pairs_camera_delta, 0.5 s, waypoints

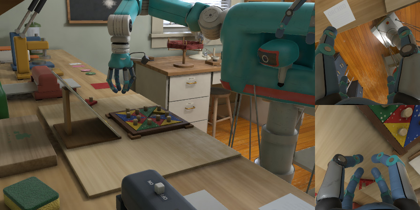R -125 -56 1067, -1 95 32, -88 14 -46, 26, tips 0 -20 123, 19 0 123, 0 20 123, -20 0 123. L 317 -138 608, -3 95 32, -81 -20 54, 126, tips 0 73 123, 73 0 123, 0 -73 123, -73 0 123. Base. Camera 368, 3 -95 -31

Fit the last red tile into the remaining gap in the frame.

R: position x=-118 y=+1 z=+48 rotation rx=-0.3 ry=+0.8 rz=+0.6 grip=-1 thumb thumb_x=+0 thumb_y=+1 thumb_z=+0 index index_x=+0 index_y=+0 index_z=+0 middle middle_x=+0 middle_y=+0 middle_z=+0 ring ring_x=+0 ring_y=+0 ring_z=+0 | L: position x=+0 y=+0 z=+0 | base forward=+0 left=+0 turn_left=+0.0
